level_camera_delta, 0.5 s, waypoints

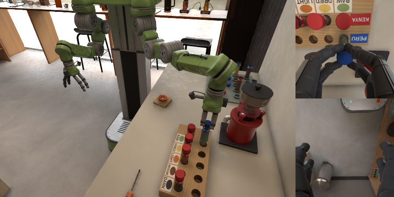R -485 613 959, 0 100 0, 94 0 -34, 126, tips 18 -74 147, 18 74 147, -18 74 147, -18 -74 147. L 230 531 519, 0 100 0, 39 0 92, 0, tips 20 6 145, 18 -7 146, -18 -11 145, -18 12 146. Base. Camera 711, -2 61 79, 100 3 0

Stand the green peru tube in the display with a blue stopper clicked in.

R500500500500500500500 L504521500500500500500t499493497i500517492m500514494r500482492
